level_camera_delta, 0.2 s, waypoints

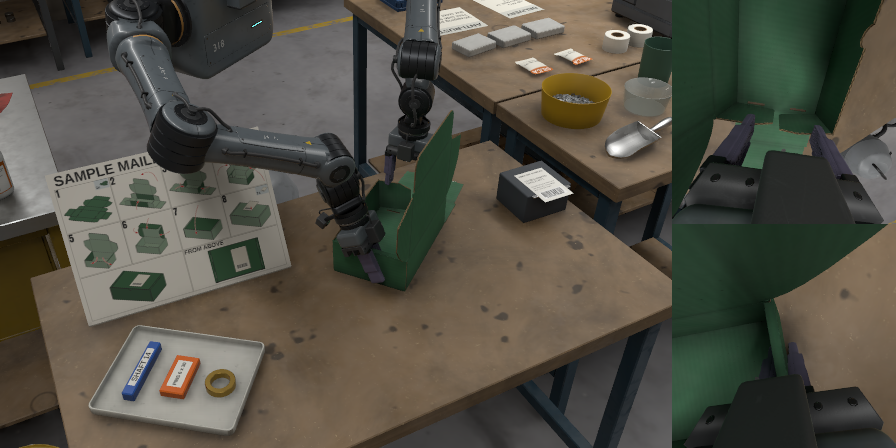R 65 974 1094, 38 89 -24, -44 -5 -90, 15. L 140 914 1329, -5 100 -6, -89 -2 45, 80. Base. Camera 1002, -1 61 79, 100 2 0

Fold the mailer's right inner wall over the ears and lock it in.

R500511496497501500497 L498508502500500500501 B500500500
